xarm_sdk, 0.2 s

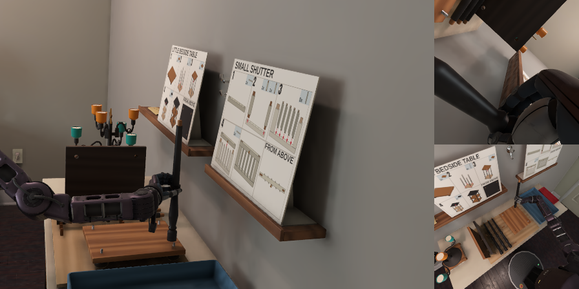R 643 -328 239, 98 20 -1, -20 98 3, 18, tips 13 22 104, 18 50 105, 3 55 105, -10 52 102, -23 51 92. Base. Camera 66 -1574 707, 48 85 -23, 88 -47 9
arm.set_servo_cartesian([642.5, -328.3, 239.1, 104.6, 88.1, 116.1])
arm.set_gripper_position(186)
arm.move_thumb(13.1, 22.3, 103.7)
arm.move_index(18.3, 50.0, 105.1)
arm.move_middle(3.5, 55.1, 104.9)
arm.move_ring(-9.9, 51.8, 102.3)
arm.move_little(-23.0, 51.5, 91.9)
base.move(0.0, 0.0, 0.0)

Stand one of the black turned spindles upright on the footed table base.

arm.set_servo_cartesian([642.3, -328.3, 239.5, 104.7, 88.2, 116.2])
arm.set_gripper_position(30)
arm.move_thumb(9.6, 45.6, 94.7)
arm.move_index(17.3, 39.9, 101.1)
arm.move_middle(3.5, 48.5, 102.7)
arm.move_ring(-9.8, 47.8, 101.3)
arm.move_little(-22.0, 49.4, 91.5)
